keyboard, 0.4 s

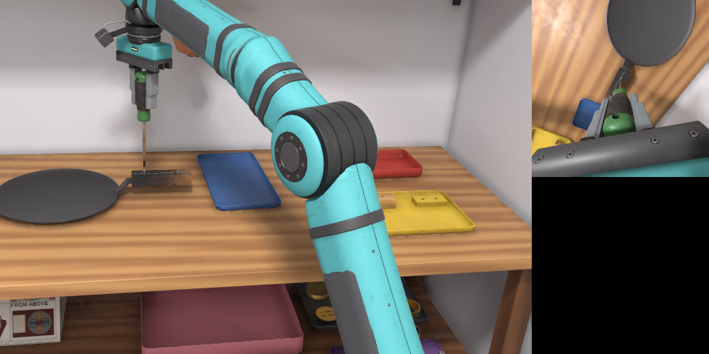R -221 425 1267, -2 100 -2, -79 0 62, 32. Camera 636, 2 42 91, 100 -6 0

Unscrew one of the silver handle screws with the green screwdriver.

> f4 e36 x10
